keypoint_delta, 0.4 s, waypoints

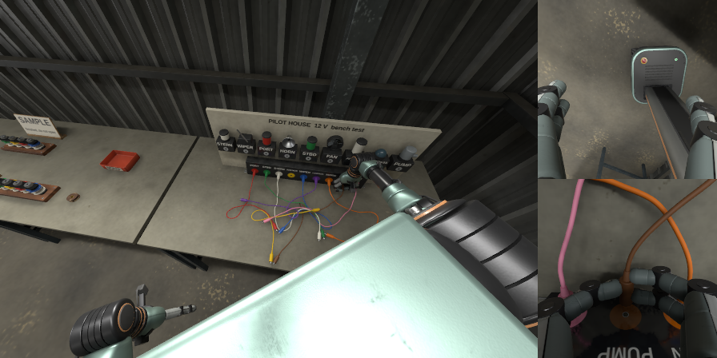R 372 762 501, 0 100 8, -100 0 8, 6, tips 0 -13 130, 12 9 132, -12 10 131. L -302 667 -19, 1 100 0, 93 -1 36, 126, tips 0 75 145, 12 -74 147, -12 -74 147. Base. Head -26 53. Camera 799, 0 80 60, 100 0 0

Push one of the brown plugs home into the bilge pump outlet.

R502499516495500500506500499t500525480i500478484m500477485 L500500500 B500501500
